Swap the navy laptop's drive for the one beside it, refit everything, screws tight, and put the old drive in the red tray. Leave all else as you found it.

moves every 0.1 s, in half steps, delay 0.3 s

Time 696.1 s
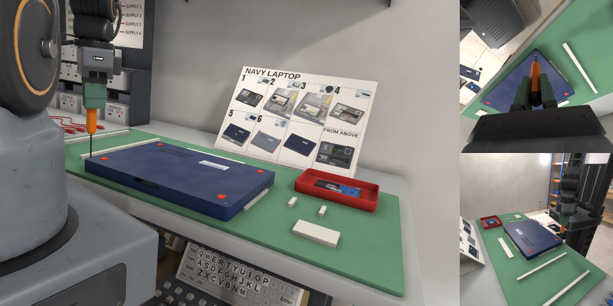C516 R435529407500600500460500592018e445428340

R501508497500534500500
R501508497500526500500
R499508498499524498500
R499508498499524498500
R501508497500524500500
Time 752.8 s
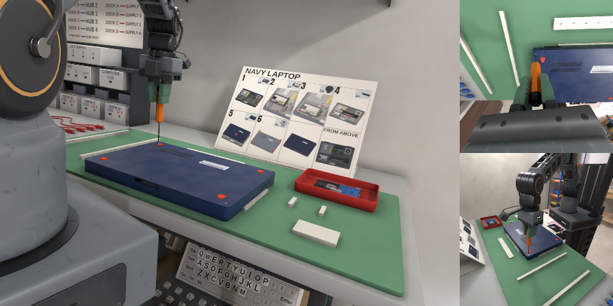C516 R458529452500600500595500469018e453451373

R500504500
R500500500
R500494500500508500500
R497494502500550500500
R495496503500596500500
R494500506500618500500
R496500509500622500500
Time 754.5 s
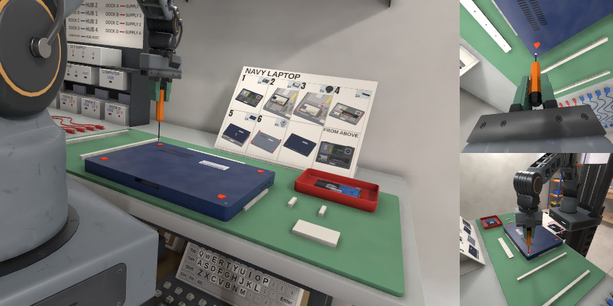C516 R458528457500600500411500454018e453454375

R510500497500624500500
R509498495500622500500
R506498494500622500500
R505500493500624500500
R504500491500624500500
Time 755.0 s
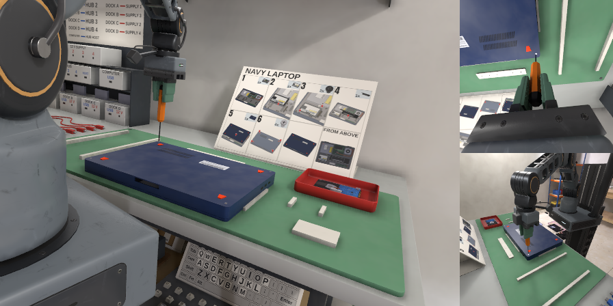C516 R460528456500600500414500551018e454455375

R501500490501622502500
R500500491500622500500
R498498492500624500500
R495498491500624500500
R493500492500622500500
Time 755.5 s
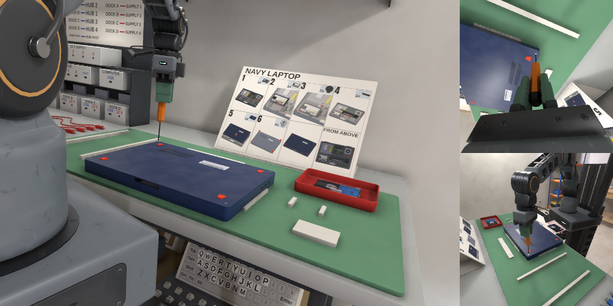C516 R461528454500600500519500598018e454452374

R492500493500622500500
R493502495500616500500
R495504498500574500500
R500506500500520500500
R504506503500454500500
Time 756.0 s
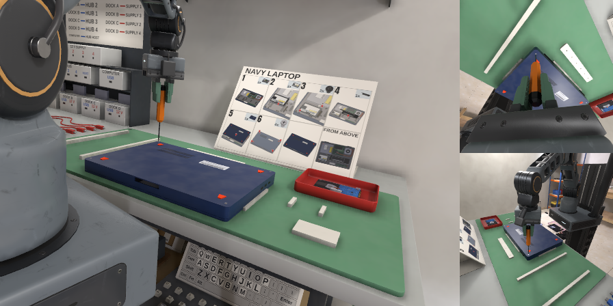C516 R460528452500600500593500536018e453451373

R508504502500406500500
R509506504500382500500
R508506507500376500500
R507506508502374499500
R503506510501374497500
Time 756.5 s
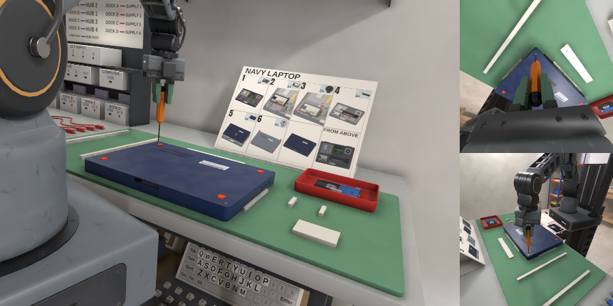C516 R461529453500600500576500565018e454451373

R500506509501376497500
R500506509499376498500
R499506510500376500500
R498506508500374500500
R494506506500374500500
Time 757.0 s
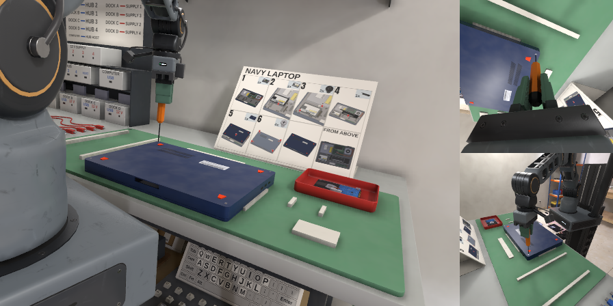C516 R461529455500600500474500597018e454453374

R493506504502376499500
R490506503499376498500
R492506502499374498500
R491506500500374500500
R494506497500376500500
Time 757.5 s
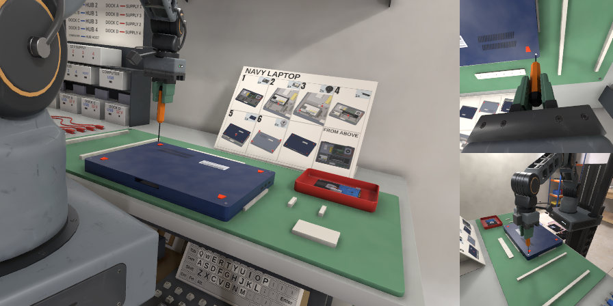C516 R459529457500600500402500519018e453455376

R493506495500376500500
R494506494500374500500
R495506491500374500500
R497506490500376500500
R500506491499376498500
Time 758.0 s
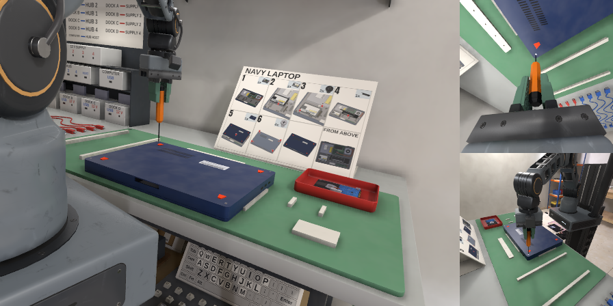C516 R457529456500600500440500420018e452454375

R501506490499374498500
R504506491500374500500
R507506492500376500500
R508506493500376500500
R509506495499384498500
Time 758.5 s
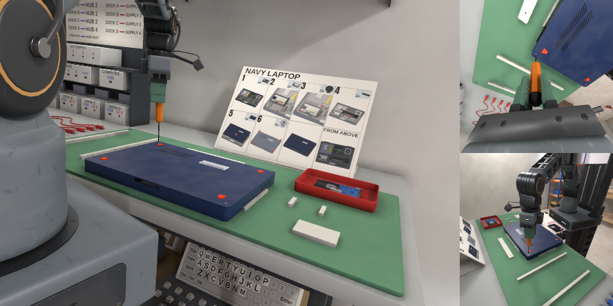C516 R457529453500600500546500411018e452452373

R505506497499424498500
hold
R502506499500494500500
hold
hold
